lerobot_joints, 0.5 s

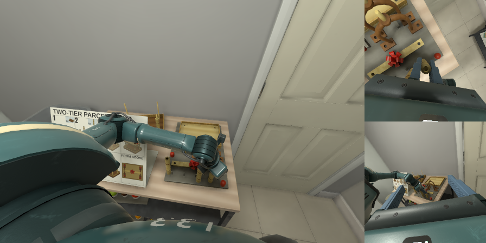R joints 1 27 37 133 -69 83 -26, 343 -233 1201, 45 89 -7, 88 -45 -12, 110. L joints 52 41 -77 121 -139 81 58, 410 110 910, 35 -11 -93, -32 -95 -1, 19. Torso joints 473. Base. Head 34 40. Camera 99 48 1410, 63 43 -65, 56 -83 0
{"right_j1.pos": 0.9, "right_j2.pos": 27.0, "right_j3.pos": 37.4, "right_j4.pos": 133.4, "right_j5.pos": -69.5, "right_j6.pos": 83.0, "right_j7.pos": -26.3, "right_grip.pos": 100, "left_j1.pos": 51.8, "left_j2.pos": 41.4, "left_j3.pos": -77.1, "left_j4.pos": 120.9, "left_j5.pos": -139.1, "left_j6.pos": 81.3, "left_j7.pos": 57.7, "left_grip.pos": 18, "t1.pos": 472.8, "forward.pos": 0.0, "left.pos": 0.0, "turn_left.pos": 0.0, "pan.pos": 34.2, "tilt.pos": 40.3}

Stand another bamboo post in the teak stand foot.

{"right_j1.pos": 0.9, "right_j2.pos": 27.0, "right_j3.pos": 37.4, "right_j4.pos": 133.4, "right_j5.pos": -69.5, "right_j6.pos": 83.0, "right_j7.pos": -26.3, "right_grip.pos": 100, "left_j1.pos": 53.2, "left_j2.pos": 41.6, "left_j3.pos": -76.0, "left_j4.pos": 122.2, "left_j5.pos": -137.1, "left_j6.pos": 83.1, "left_j7.pos": 57.7, "left_grip.pos": 0, "t1.pos": 472.8, "forward.pos": 0.0, "left.pos": -0.1, "turn_left.pos": 0.0, "pan.pos": 34.1, "tilt.pos": 40.3}
